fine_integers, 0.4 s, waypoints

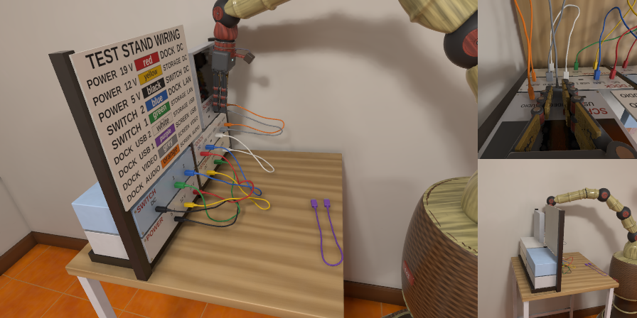R 702 -371 234, 20 -3 -98, 17 99 0, 19. Base. Camera 515 573 549, 14 -87 -48, -99 -10 -10
70235,-37066,23354,2531,29318,-256,1889,0,0,0

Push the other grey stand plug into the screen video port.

71271,-37363,23554,2644,29074,-208,7,68,-10,3
